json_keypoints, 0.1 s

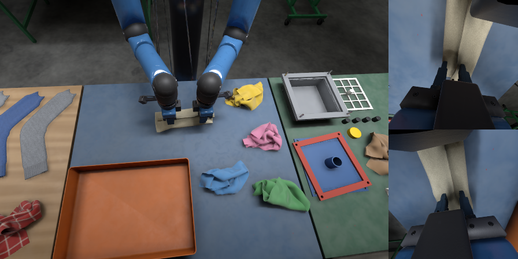R 408 -55 35, 0 0 -100, 99 14 0, 30. L 396 81 35, 0 0 -100, -99 -14 0, 30. Base. Camera 738 10 704, -39 5 -92, 0 100 6
{"right": {"points": [407.6, -55.4, 155.4, 383.1, -58.5, 35.4, 432.4, -51.7, 35.5]}, "left": {"points": [396.8, 81.2, 154.7, 371.6, 77.2, 34.8, 421.0, 84.0, 34.6]}, "base": [0.0, 0.0, 0.000]}

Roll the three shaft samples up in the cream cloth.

{"right": {"points": [417.8, -54.2, 155.2, 392.9, -57.5, 35.2, 442.3, -50.6, 35.1]}, "left": {"points": [405.4, 82.0, 154.4, 380.1, 78.2, 34.5, 429.6, 85.0, 34.3]}, "base": [-0.1, 0.0, 0.000]}
